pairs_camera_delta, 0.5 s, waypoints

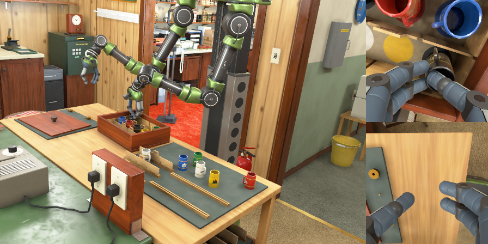R -541 -235 2029, -9 94 34, 62 -21 75, 30, tips 0 -24 146, 12 23 147, -12 23 147. L -251 -33 1821, -4 95 30, -81 -21 55, 0, tips 0 6 144, 12 -6 146, -12 -5 146. Base. Camera 675, 9 -94 -34

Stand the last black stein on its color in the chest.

R: position x=+0 y=+0 z=+0 rotation rx=+0.1 ry=+0.0 rz=+0.0 grip=-1 thumb thumb_x=+0 thumb_y=+0 thumb_z=+0 index index_x=+0 index_y=+0 index_z=+1 middle middle_x=+0 middle_y=+0 middle_z=+0 | L: position x=+0 y=+2 z=+1 rotation rx=+0.0 ry=+0.0 rz=+0.1 thumb thumb_x=+0 thumb_y=-1 thumb_z=+0 index index_x=+0 index_y=+1 index_z=-1 middle middle_x=+0 middle_y=+0 middle_z=+0 | base forward=+0 left=+1 turn_left=+0.0
